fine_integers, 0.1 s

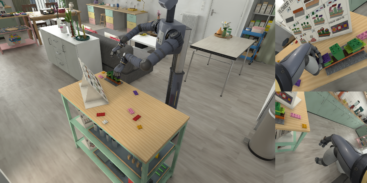R 505 -312 116, 0 0 -100, 100 -4 0, 48, tips 15 15 124, 24 78 125, 6 78 125, -10 40 66, -21 39 60. L 543 60 80, 4 -8 -100, -83 -55 1, 0, tips 18 -40 104, 20 -52 105, 7 -44 74, -10 -40 66, -21 -39 59. Base. Camera 697 1470 893, -20 -79 -57, -97 23 3
50542,-31215,11582,-22638,-21726,39,4797,1460,1502,12403,2383,7792,12534,633,7806,12486,-979,4016,6621,-2141,3867,5984,54297,6030,7999,27204,-14621,1137,0,1753,-3986,10394,1953,-5156,10500,655,-4352,7390,-1018,-4017,6627,-2127,-3888,5920,0,0,0

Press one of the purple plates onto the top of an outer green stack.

50723,-31240,11580,-22631,-21717,59,4831,1464,1492,12400,2309,7845,12529,629,7752,12550,-985,4020,6567,-2120,3863,5988,54171,5951,8383,27179,-14665,907,0,1746,-4001,10628,1862,-5427,10762,648,-4438,7322,-1024,-4015,6637,-2097,-3892,5927,1,2,2
